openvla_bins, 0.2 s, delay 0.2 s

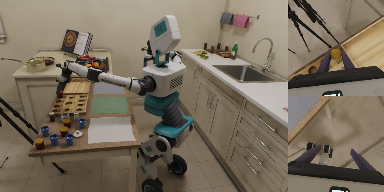R 53 -229 1859, -4 90 44, 63 -31 71, 128. L -652 -31 1537, -48 73 48, 26 -41 87, 42. Base. Camera 744, 4 -90 -44

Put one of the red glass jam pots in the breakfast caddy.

128 128 128 128 128 128 255 128 132 130 128 128 128 76 128 128 128
